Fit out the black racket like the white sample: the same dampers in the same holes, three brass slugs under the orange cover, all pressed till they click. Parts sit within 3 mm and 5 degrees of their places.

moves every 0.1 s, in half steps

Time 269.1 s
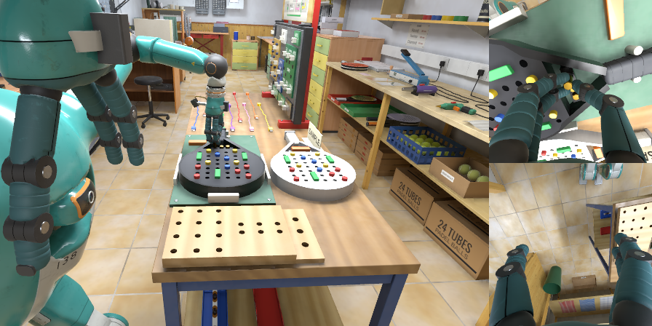C526 R467537309500600500503500600126t500425646i512574647m488574647e411503266 L478599492500600500529500596001t500510645i512491646m488493646e406532511

L500506502
L500506500
L500506500
L500506500
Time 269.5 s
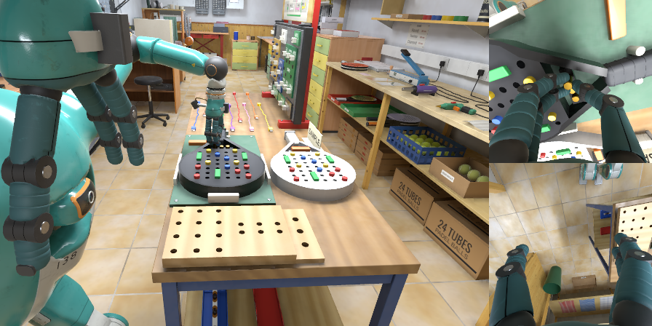C526 R467537309500600500503500600126t500425646i512574647m488574647e411503266 L478600492500600500529500596001t500510645i512491646m488493646e406532511

L500508500t500489495m500507497
L500510500
L500512500
L500510500
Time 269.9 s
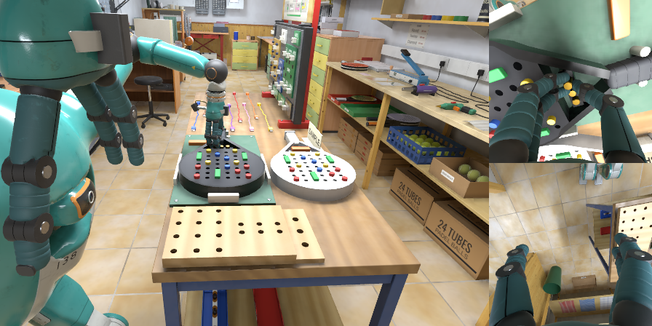C526 R467537309500600500503500600126t500425646i512574647m488574647e411503266 L478603492500600500529500596001t500510645i512491646m488493646e407532511

L500506500
hold
hold
Lt500491496i500509496m500505498
Lt500497499i500504499m500502500
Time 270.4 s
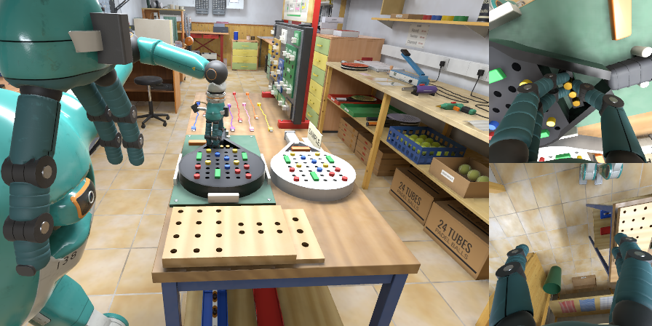C526 R467537309500600500503500600126t500425646i512574647m488574647e411503266 L478603492500600500529500596001t500510645i512490646m488492646e407532511

Lt500501500i500499500m500499500
Lt500502500i500498500m500498500
Lt500503500i500497500m500497500
hold
